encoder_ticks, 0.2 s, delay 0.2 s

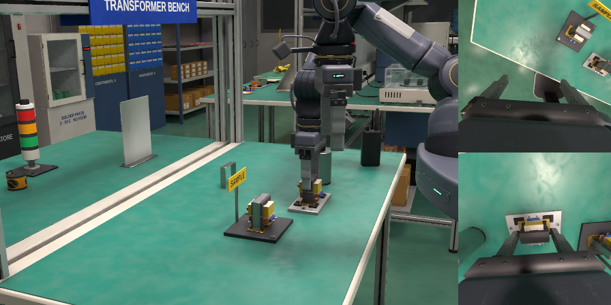R joints 2 52 31 103 -56 55 -95, 436 -49 62, -1 0 -100, 35 94 0, 69. L joints -1 16 0 98 -22 68 10, 438 264 238, 0 0 -100, 0 -100 0, 110. Torso joints 475. Base. Camera 569 1132 429, 5 -97 -24, -100 -4 -2
2066,2641,2403,3219,1408,2673,970,69,2038,2225,2048,3169,1801,2819,2156,110,475,0,0,2048

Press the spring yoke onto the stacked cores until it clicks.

2067,2625,2414,3216,1425,2690,959,69,2038,2225,2048,3169,1801,2819,2156,110,475,0,0,2048
